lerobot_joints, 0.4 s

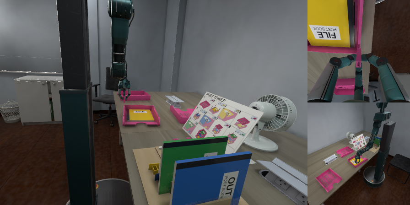R joints -90 22 73 -36 -106 -60, 146 431 879, 4 19 -98, -84 54 7, 11, tips 0 -13 154, 11 7 152, -13 8 153. Torso joints 789. Base. Camera 29 -840 1211, 27 92 -27, 96 -26 7
{"j1.pos": -90.2, "j2.pos": 22.1, "j3.pos": 73.4, "j4.pos": -36.2, "j5.pos": -106.1, "j6.pos": -59.8, "grip.pos": 8, "thumb_x.pos": 0.0, "thumb_y.pos": -13.5, "thumb_z.pos": 153.5, "index_x.pos": 11.5, "index_y.pos": 6.6, "index_z.pos": 152.0, "middle_x.pos": -13.1, "middle_y.pos": 7.6, "middle_z.pos": 153.2, "t1.pos": 788.7, "forward.pos": 0.0, "left.pos": 0.0, "turn_left.pos": 0.0}

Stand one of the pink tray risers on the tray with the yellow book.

{"j1.pos": -90.2, "j2.pos": 22.3, "j3.pos": 70.9, "j4.pos": -35.7, "j5.pos": -104.5, "j6.pos": -58.0, "grip.pos": 0, "thumb_x.pos": 0.0, "thumb_y.pos": -0.3, "thumb_z.pos": 147.0, "index_x.pos": -1.2, "index_y.pos": -0.2, "index_z.pos": 145.1, "middle_x.pos": -5.5, "middle_y.pos": 3.6, "middle_z.pos": 149.8, "t1.pos": 788.7, "forward.pos": -0.1, "left.pos": 0.0, "turn_left.pos": 0.0}
